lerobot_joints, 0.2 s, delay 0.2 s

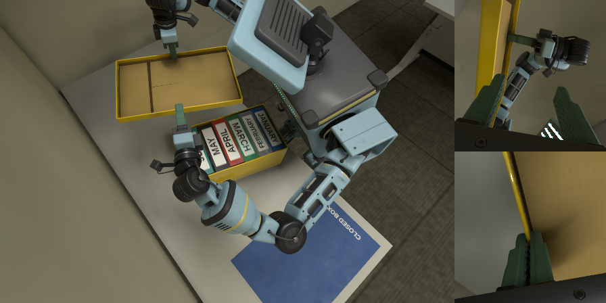R joints 145 51 -87 97 113 -113 -117, 457 -287 388, 0 0 -100, 19 98 0, 3. L joints 100 28 -47 86 -41 61 -141, 518 12 443, -19 -98 0, 0 0 100, 56. Torso joints 416. Base. Camera 566 438 1022, -19 -42 -89, -92 39 1
{"right_j1.pos": 145.5, "right_j2.pos": 50.5, "right_j3.pos": -87.0, "right_j4.pos": 97.3, "right_j5.pos": 113.5, "right_j6.pos": -112.8, "right_j7.pos": -116.8, "right_grip.pos": 3, "left_j1.pos": 99.5, "left_j2.pos": 28.1, "left_j3.pos": -46.8, "left_j4.pos": 86.4, "left_j5.pos": -40.8, "left_j6.pos": 60.6, "left_j7.pos": -141.4, "left_grip.pos": 51, "t1.pos": 416.0, "forward.pos": 0.0, "left.pos": 0.0, "turn_left.pos": 0.0}

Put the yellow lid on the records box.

{"right_j1.pos": 145.8, "right_j2.pos": 50.7, "right_j3.pos": -86.7, "right_j4.pos": 98.2, "right_j5.pos": 114.0, "right_j6.pos": -112.8, "right_j7.pos": -116.0, "right_grip.pos": 0, "left_j1.pos": 99.4, "left_j2.pos": 28.8, "left_j3.pos": -46.6, "left_j4.pos": 87.7, "left_j5.pos": -40.8, "left_j6.pos": 60.1, "left_j7.pos": -141.0, "left_grip.pos": 51, "t1.pos": 416.0, "forward.pos": -30.2, "left.pos": 15.1, "turn_left.pos": 1.9}
